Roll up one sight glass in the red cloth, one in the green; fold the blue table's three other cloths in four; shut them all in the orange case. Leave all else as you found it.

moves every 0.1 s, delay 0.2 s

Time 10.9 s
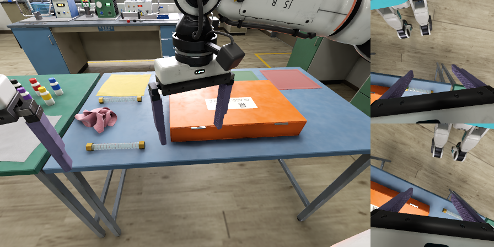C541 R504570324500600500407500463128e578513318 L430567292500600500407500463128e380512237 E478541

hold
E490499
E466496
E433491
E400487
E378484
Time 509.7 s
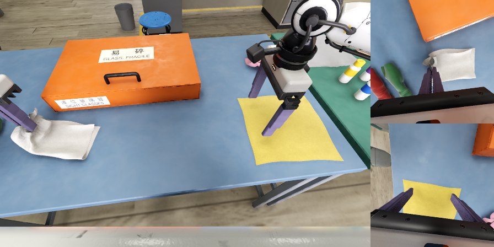C555 R554597328500600500495500600126e614537284 L389602320500600499600500492005e365526250 E500555

L508494499500500503500
L511493499501501504500
L513492499501501504500
L514493499501501505500
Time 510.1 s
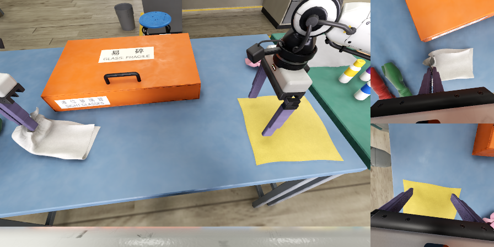C555 R554597328500600500495500600126e614537284 L392600320497600499600503492005e366526251 E500555

L514495499501500505500
L515498498500500505500
L515500498500500506500
L514502498501500506500e507492514
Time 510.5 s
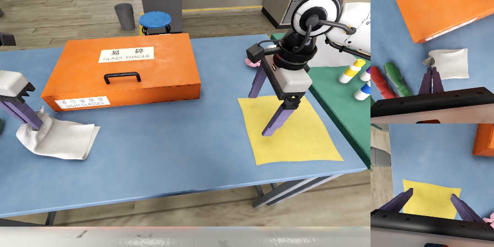C555 R554597328500600500495500600126e614537284 L398597319489599501599511491005e367524255 E500555

L514503498501500506500
L514504498501500506500
L514506498500500507500
L513507499500500507500
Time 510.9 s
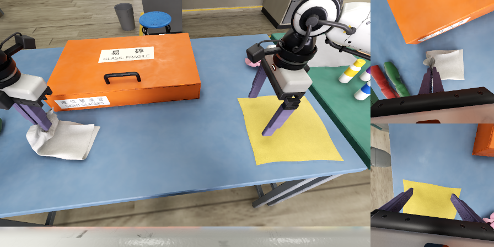C555 R554597328500600500495500600126e614537284 L404598318481598502598519491005e370521259 E500555

L513508499501500506500
L511508499501500505500
L509506499501500505500
L507504499
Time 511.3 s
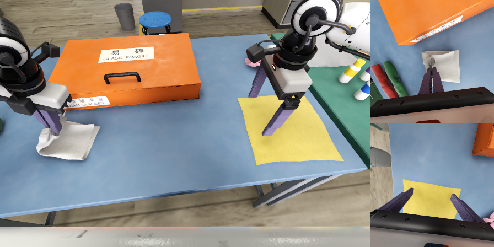C555 R554597328500600500495500600126e614537284 L410601318470595503595530491005e375519269 E500555

L504502499500500502500
hold
L500501500
hold
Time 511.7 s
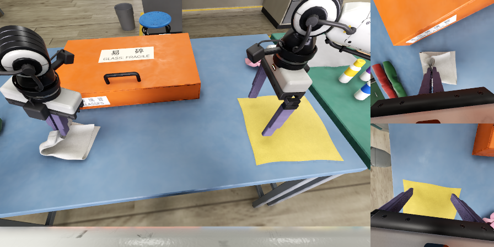C555 R554597328500600500495500600126e614537284 L413603317466594504594534491005e377519272 E500555

L500500500
L500500500500500501500
L501501500
L503502500500500502500
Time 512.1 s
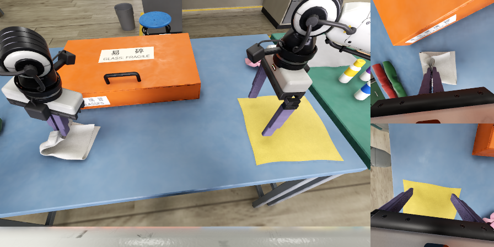C555 R554597328500600500495500600126e614537284 L413603317466594504594534491005e377519272 E500555

L505504499500501503500
L506506499501501504500
L507507499501500505500
L508508499501500505500
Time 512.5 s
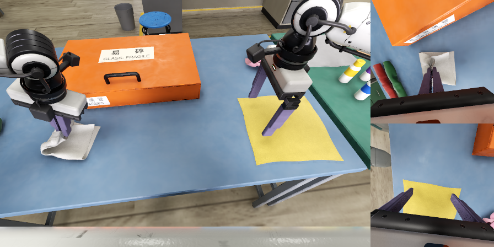C555 R554597328500600500495500600126e614537284 L414604317463593504592537490005e380519276 E500555

L507508500501500505500
L506507499500500504500
L504505499500500503500
L503505500500500503500
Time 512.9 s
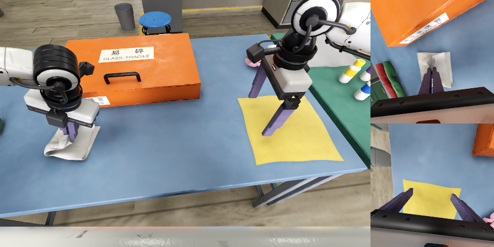C555 R554597328500600500495500600126e614537284 L417608317456590505589544491005e385520282 E500555

hold
L501502500
hold
hold
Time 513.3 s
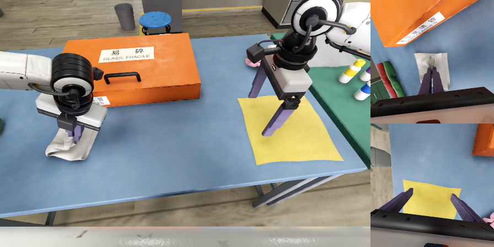C555 R554597328500600500495500600126e614537284 L418609317453588505588547491005e387521284 E500555

hold
L500499500500500500510
L501499500500500500518
L502499500500500499500
L503499500500500497524
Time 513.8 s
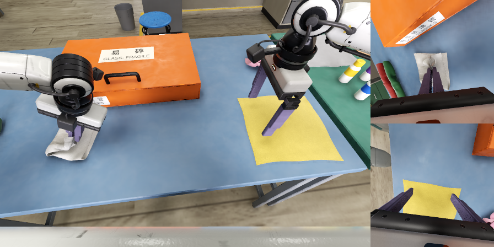C555 R554597328500600500495500600126e614537284 L419609317454588505588547491005e387521284 E500555

L503497500500500496500
L503495500500500495504
L502493500499500494500
L501492499499500492504
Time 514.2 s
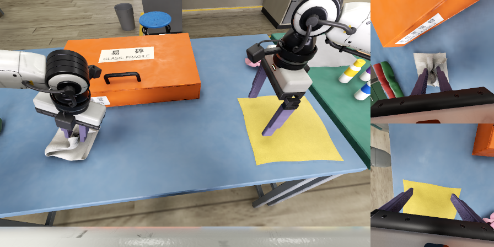C555 R554597328500600500495500600126e614537284 L420609317458590505590543491033e386521283 E500555

L500489500499500490500
L499486500499500489503
L499485500499500488500
L499485500499500488500
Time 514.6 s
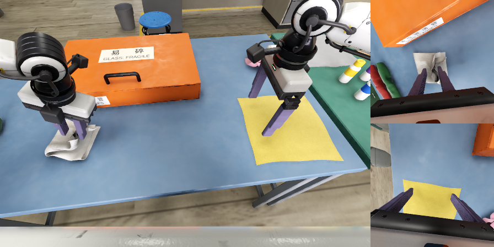C555 R554597328500600500495500600126e614537284 L420604316470595504595530490040e380520276 E500555

L499487500498500490500e489497482
L499490500498500492500
L500492500499500494500
L500495500500500496500
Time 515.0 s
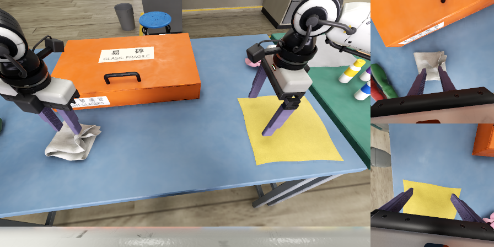C555 R554597328500600500495500600126e614537284 L420598316486599502598514490040e374520267 E500555

hold
hold
L500500500
hold
